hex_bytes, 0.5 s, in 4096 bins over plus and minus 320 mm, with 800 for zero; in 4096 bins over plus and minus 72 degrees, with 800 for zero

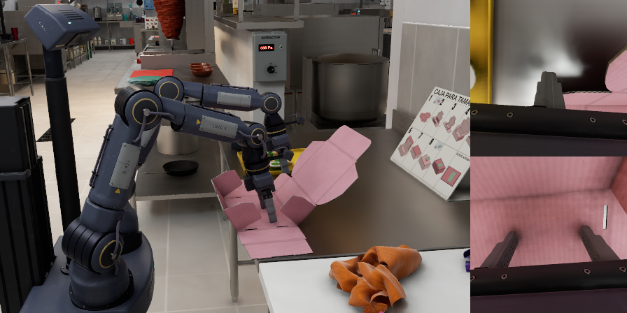R 79 550 1325, 21 98 4, 17 0 -98, 90. L 151 522 1589, 22 97 -10, 17 -14 -97, 0. Base. Camera 1366, -1 28 96, 100 2 0

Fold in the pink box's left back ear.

8008008008008008002F072D8817BA6B18257BAFF8800800800
